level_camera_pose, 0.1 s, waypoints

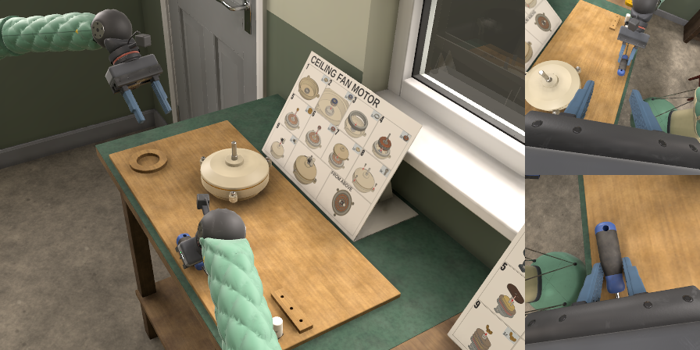R -144 906 932, -33 79 52, 85 0 53, 31. L -242 677 1146, 45 68 -58, -79 0 -61, 55. Base. Camera 936, 0 60 80, 100 0 0
R464726483467579552585500553031 L440669537545568442421500439055 B500500500

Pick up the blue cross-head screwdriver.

R464723483468579552585500553000 L440669536546567442422500438055
